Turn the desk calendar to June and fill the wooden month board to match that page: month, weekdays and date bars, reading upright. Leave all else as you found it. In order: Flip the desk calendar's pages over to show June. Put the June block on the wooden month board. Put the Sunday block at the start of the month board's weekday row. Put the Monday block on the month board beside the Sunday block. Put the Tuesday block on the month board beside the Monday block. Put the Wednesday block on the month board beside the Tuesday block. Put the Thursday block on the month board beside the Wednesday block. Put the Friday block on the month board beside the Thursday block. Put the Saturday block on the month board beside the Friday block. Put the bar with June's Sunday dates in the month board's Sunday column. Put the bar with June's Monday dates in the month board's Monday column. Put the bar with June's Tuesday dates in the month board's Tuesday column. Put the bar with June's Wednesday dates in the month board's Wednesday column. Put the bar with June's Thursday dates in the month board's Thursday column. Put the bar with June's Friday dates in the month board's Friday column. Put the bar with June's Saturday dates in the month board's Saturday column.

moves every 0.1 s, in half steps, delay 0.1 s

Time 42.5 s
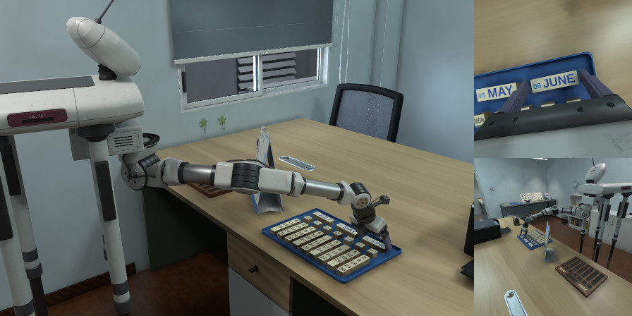C520 R609703578537588528560500420099e501627546

hold
R500500500500500500483
hold
hold
hold
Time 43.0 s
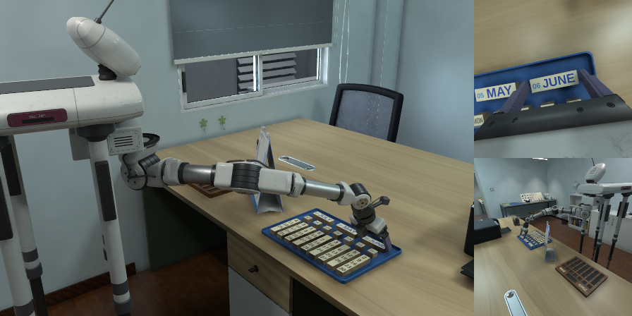C520 R609703578537588528560500420090e501627546

hold
hold
hold
R500500500500500500504
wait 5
R500498500
R500494500
R500486500
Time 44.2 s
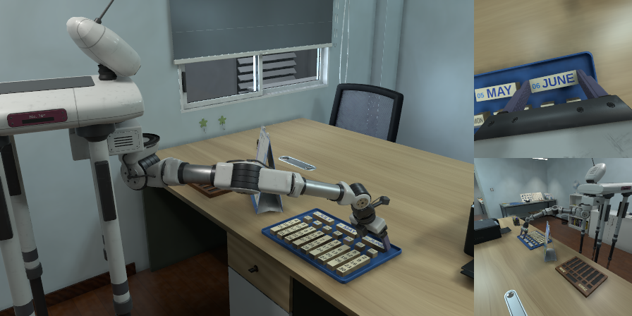C520 R609703578537588528560500420089e501627546

R496476502
R481460508
R462450518
R429454530
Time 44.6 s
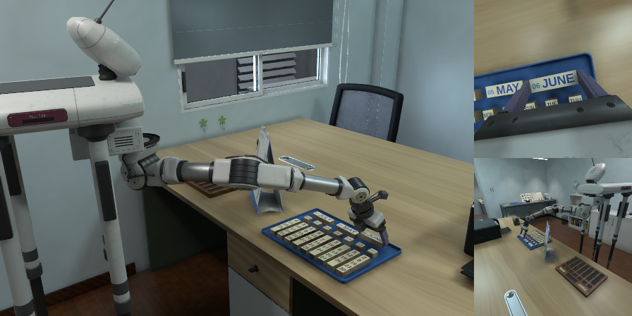C520 R605696579538588528560500420089e498619542

R400466543498500504500
R379478549497500506500e448424449
R371486554497500508500e450454445
R369492557497500508500e454478445
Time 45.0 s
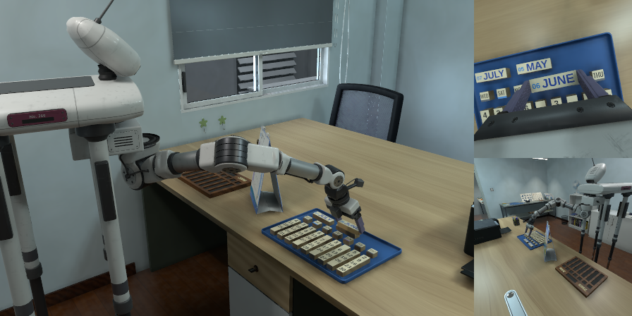C520 R582690588535590526559500420089e488603531

R370492559497498508500e461492452
R370496560497498508500e467512453
R372498560497500508500e475530456
R374498562495502509500e485526469
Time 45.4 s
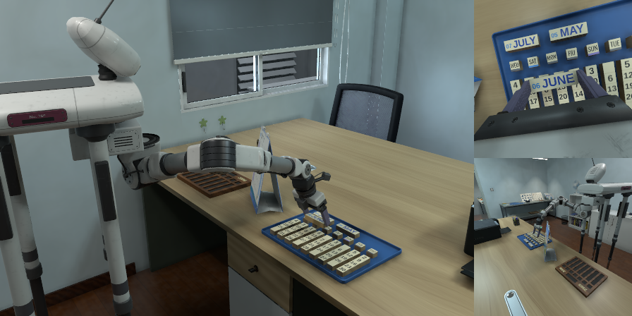C520 R555689600531592523560500420089e481603522

R374498562495500507500e492516485
R375498568495500507500e502498504
R377498570497500508500e513516509
R379498576497500508500e524514519
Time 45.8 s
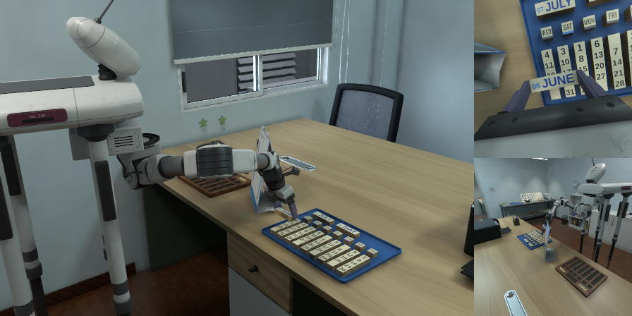C520 R529688612527594520560500420089e481605521

R382500579497500506500
R387500587496500504500
R391500592498500504500
R400500601
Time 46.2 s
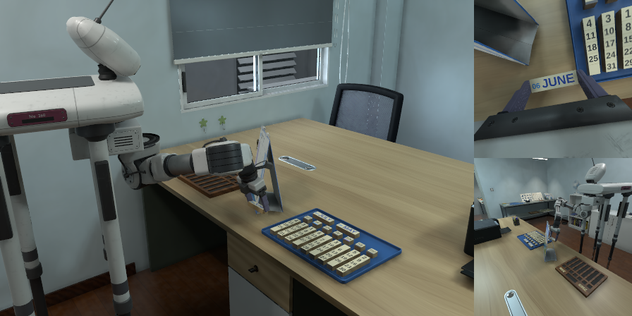C520 R506688629524596518559500419089e489604532

R409500608
R422500619
R435500626
R450500632504500498500
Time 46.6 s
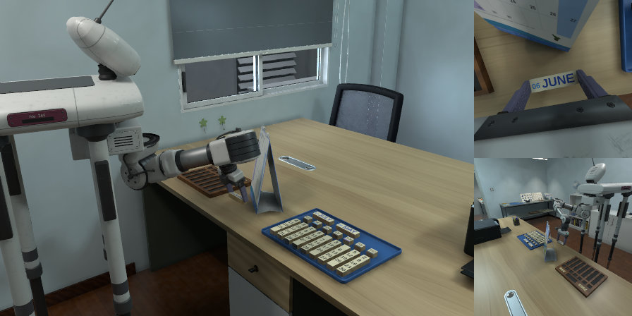C520 R489688651523596517559500419089e501605559

R462500635506500495500
R473500638505500493500
R481498641505500491500
R489500642505500491500
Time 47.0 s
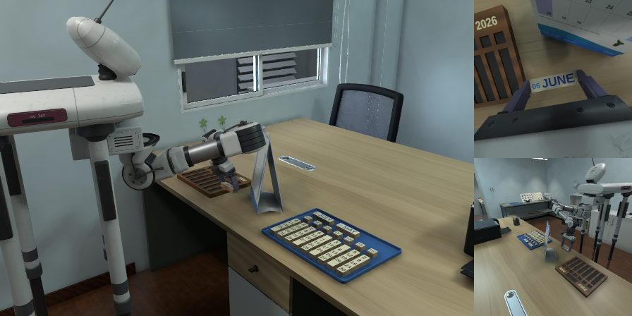C520 R482688679527594520559500419089e504608589

R496500643507500491500
R502498643507500491500
R505498640509500491500
R507496640507500491500
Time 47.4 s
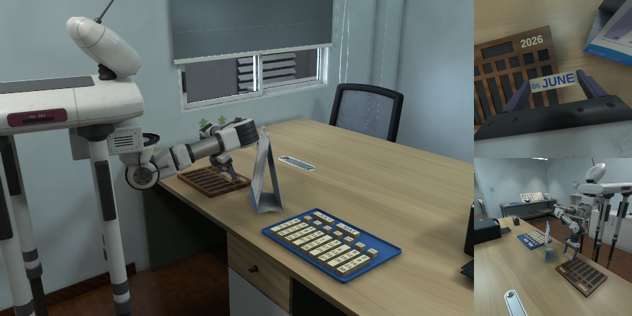C520 R481688708533592523559500419089e498613614

R509496638507500491500
R508494630507500491500
R509494616
R508500594504500496500
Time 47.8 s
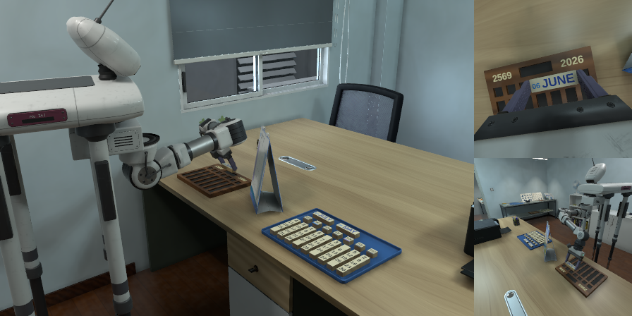C520 R482688735537589526559500419089e487618634

R508508572
R507518542
R506524515
R506520501
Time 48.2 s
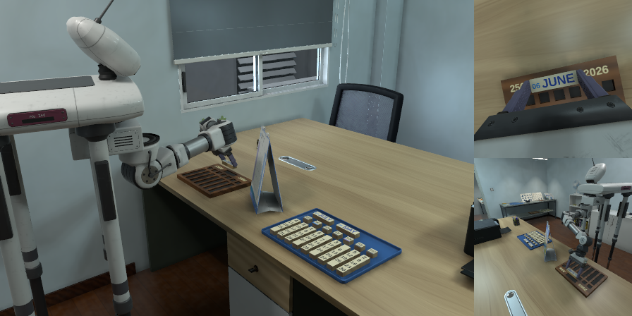C520 R482691745538588527558500419089e481622642

R504514498
R504508500
R502506500
hold
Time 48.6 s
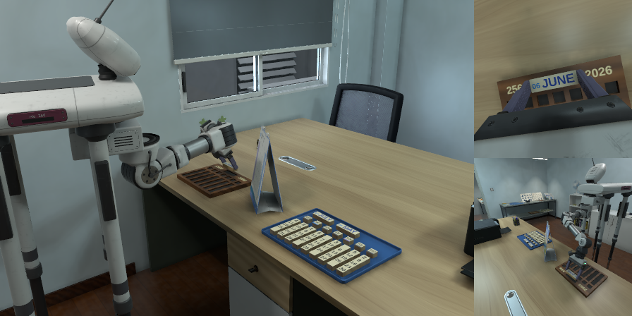C520 R483693745538588527558500419089e481624642

R500502500
R500502500
hold
hold
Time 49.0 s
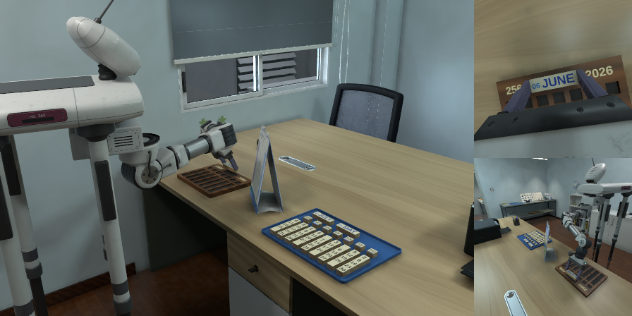C520 R483694745538588527559500419089e481624642

R500500500
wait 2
R500514498
R500526496
R500528496
R500518498
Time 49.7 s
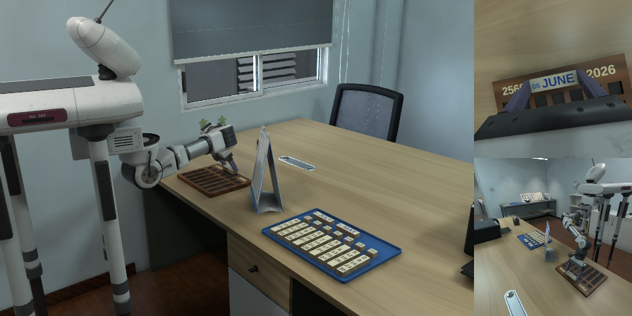C520 R483698744538588527558500419089e481626642

R500512500
R500510500
R500508500
R500508500
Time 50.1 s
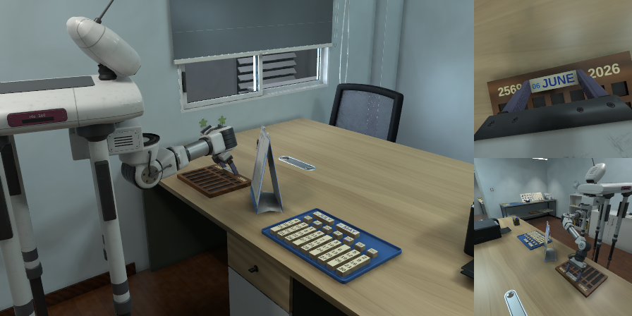C520 R483700744538588527558500419089e481627642

hold
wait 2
R500502500500500502510
hold
hold
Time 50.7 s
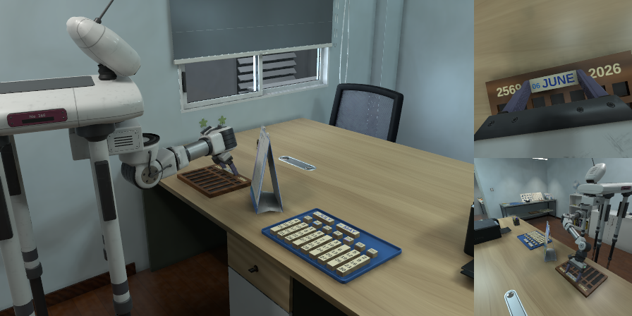C520 R483700744538589527558500419089e481627642

hold
hold
hold
R500490500
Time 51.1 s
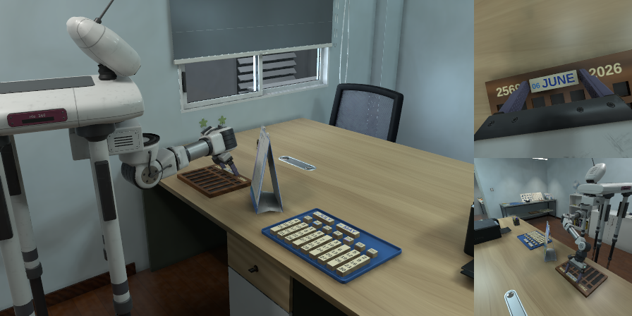C520 R483701744538589527558500419099e481627642

R500476500
R500462486
R498456464
R496460430498500502460e540454445
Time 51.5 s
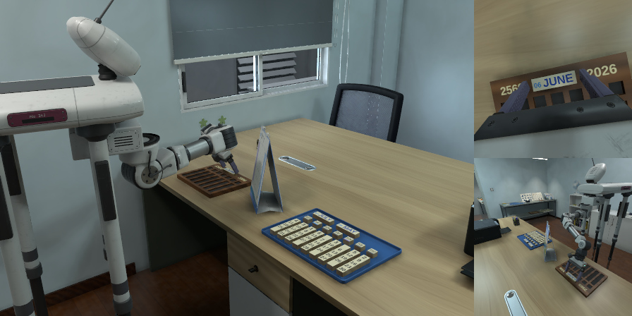C520 R483695742538589527559500419099e484623639

R495470398496500504460
R496482372495500507460
R495488360495500509500
R494494354493500509500
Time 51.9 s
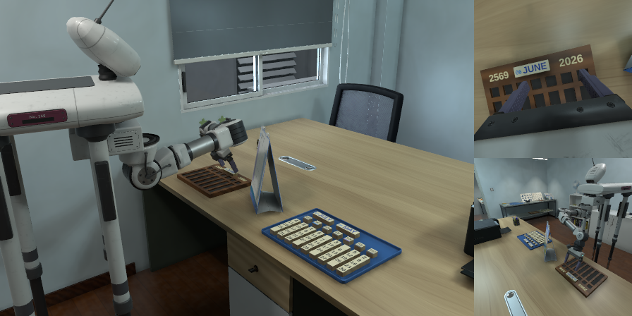C520 R482689721535590526559500419091e495614621

R494496352493500509460
R498498351491500509466
R502500353493500509500
R508500354493500509500
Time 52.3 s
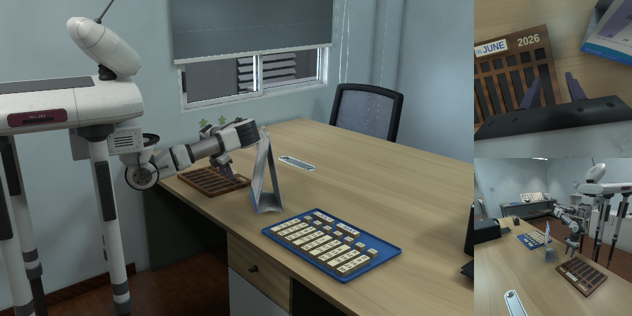C520 R482688691530593522559500419035e503609596

R514500354493500509500
R522500355493500509500e494478354
R533502356495500507500
R545500360496500504500
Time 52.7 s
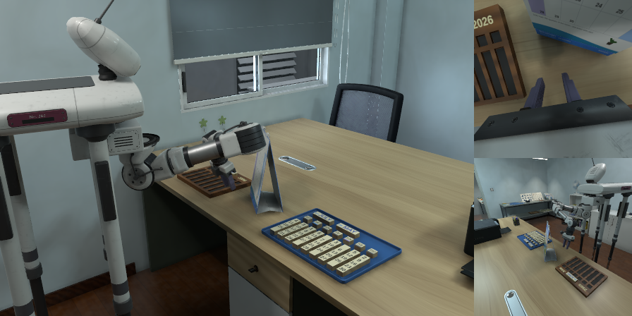C520 R486688662525595519559500419035e502605566

R558500367496500504500
R573500373
R584502382
R595502389500500498500
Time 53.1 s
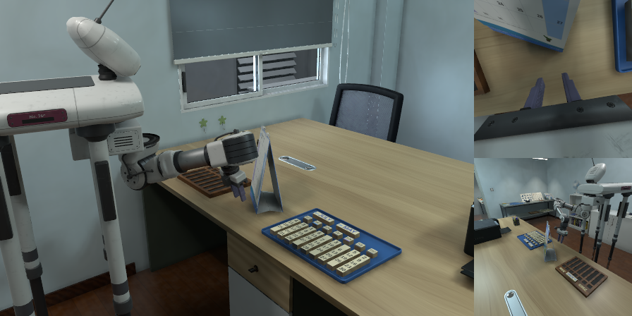C520 R499688635523596518559501420035e492604536

R606502398502500496500
R613500407503500494500
R620500417503500494500
R622500422505500491500
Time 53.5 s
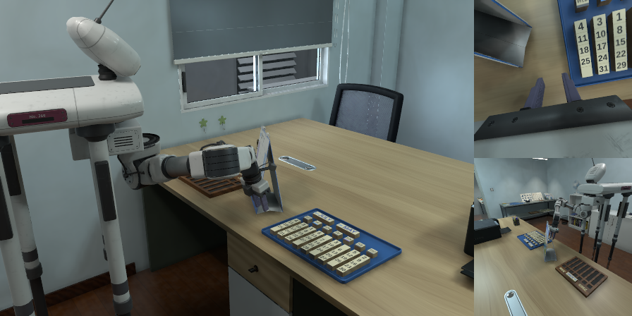C520 R520688616525595519560501420035e481607520

R627502426505500491500
R627502430505500489500
R630502434505500489500
R630502438507498489500
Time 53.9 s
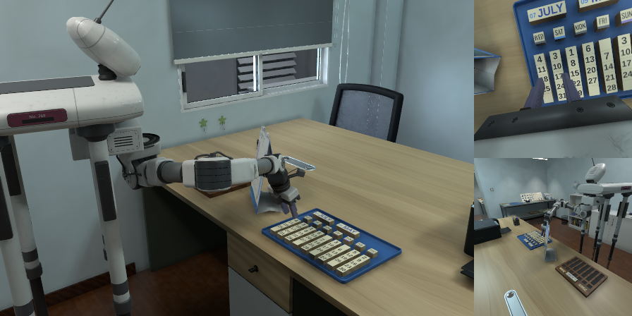C520 R547688602531592523560500420035e479614515

R632504439507498491500
R626504442505500491500
R615508447503500492500
R598514457503500494500
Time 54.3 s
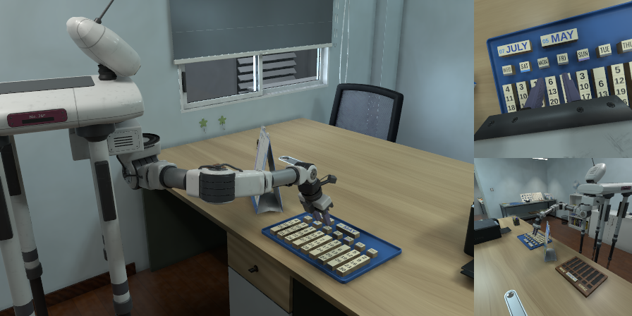C520 R573689590535590527560501420035e483623518

R577524467
R550530480
R525532493
R508526499
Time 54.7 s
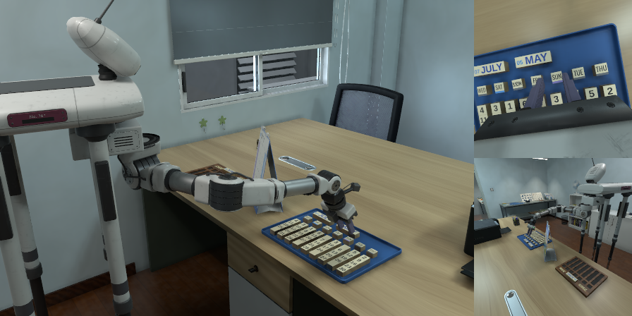C520 R587695584537588529560501420035e488630523

hold
hold
hold
hold
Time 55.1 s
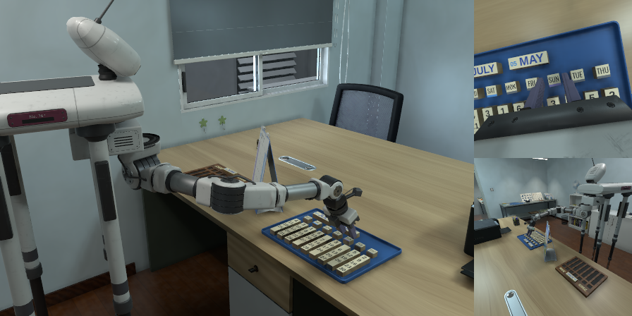C520 R587697584537588529560500420035e488630523

hold
hold
hold
R500500502
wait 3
R500510500
R502520502
R502524502
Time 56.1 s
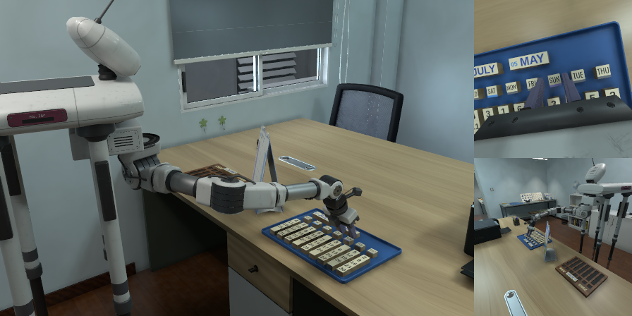C520 R587698584537588529560500420035e488631523

R502520500
R500514500
R500512500
R500508500
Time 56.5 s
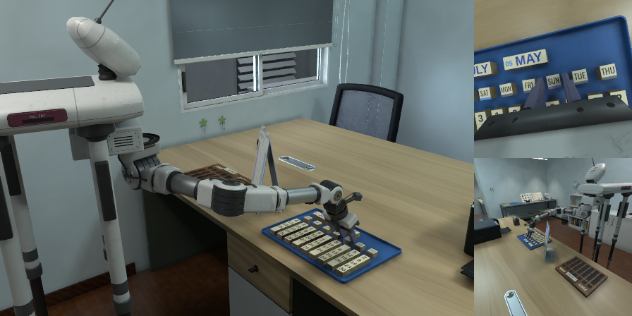C520 R588702584537588529560500420035e488633524

R500506500
hold
R498502500500500500483
hold
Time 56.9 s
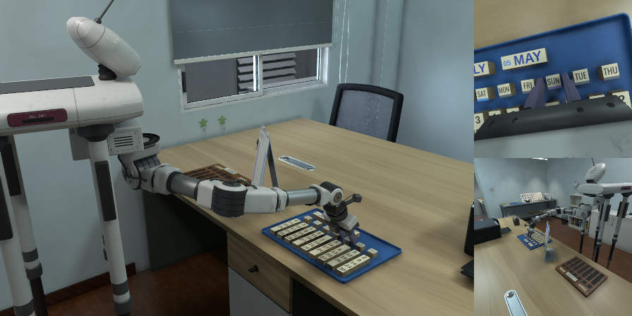C520 R588703584537588529560500420035e488633524

R500500500
hold
hold
hold
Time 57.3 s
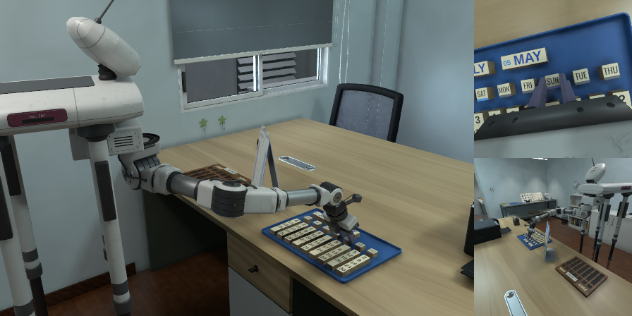C520 R588703584537588529560500420025e488633524

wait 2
R500498500
R500494500
R500486500
R496476500
R483460508
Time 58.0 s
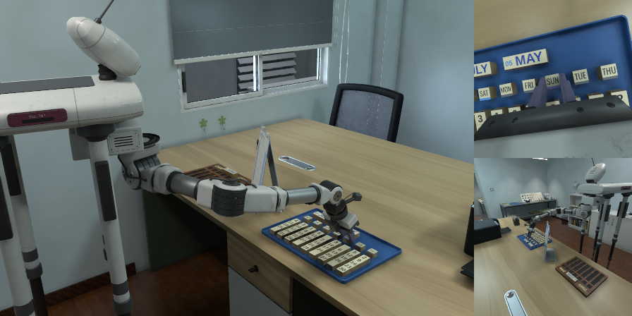C520 R587700585537588529560500420025e488632523

R462450518
R429452534498500502500
R400464545497500506500
R383476553495500509500
